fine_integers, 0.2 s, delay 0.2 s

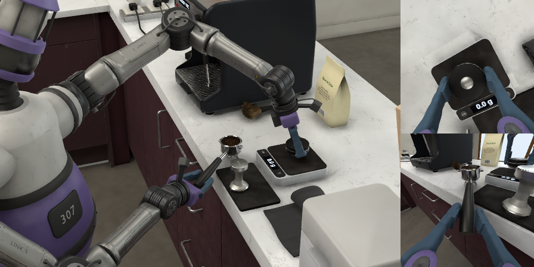R 350 359 18, 7 97 -25, 95 -14 -26, 25. L 552 552 74, 26 15 -95, 51 -86 0, 64. Camera 1050 -983 1067, -40 76 -51, 89 45 -2
34958,35903,1812,-15841,-11063,-9508,2460,55246,55220,7433,-29199,-8013,-4523,6399

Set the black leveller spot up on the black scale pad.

34935,35897,1856,-15857,-11074,-9566,0,55142,55163,7029,-29214,-7918,-4595,5461
